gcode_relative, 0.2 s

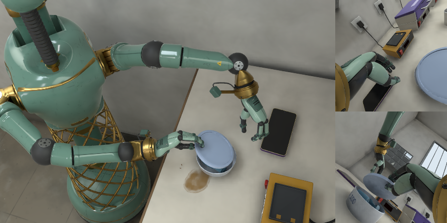R 448 266 890, 42 79 -45, 21 40 89, 3, tips 13 34 102, 18 49 105, 6 50 105. L 486 406 894, 7 -21 -98, -95 -32 0, 22, tips 12 -22 105, 18 -57 105, 3 -57 106. Camera 918 18 1778, -56 21 -80, 45 89 -8

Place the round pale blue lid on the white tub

T1 G91 G1 X-2.6 Y-4.6 Z-13.1 A-1.9 B1.1 C0.0 S0.0
T1 M100 (middle) 0.1 -0.6 -1.3
